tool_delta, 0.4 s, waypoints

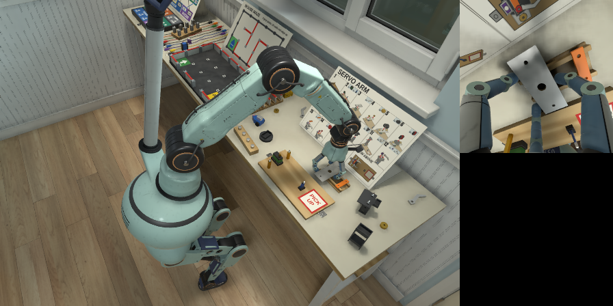R 406 960 770, 1 100 0, -47 0 -88, 68, tips 0 -42 147, 37 21 147, -37 21 146. Base. Camera 1734, 1 75 66, 100 -2 0

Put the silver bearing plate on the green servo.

R500500500500500500479t500508498i490494498m509496499 B500500500
